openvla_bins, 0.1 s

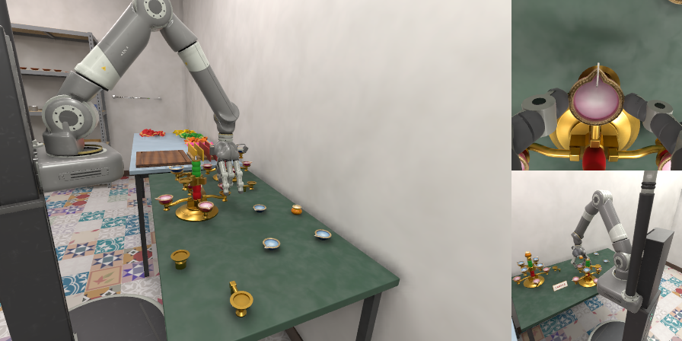R -130 50 1030, -5 97 25, 47 25 -85, 51, tips 0 -39 176, 30 95 177, 0 36 178, -30 95 176. Base. Camera 455, 5 -96 -28

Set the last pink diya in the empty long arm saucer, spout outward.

128 128 128 129 128 129 61 128 128 128 128 128 128 128 128 128 128 128 128 128 128 128
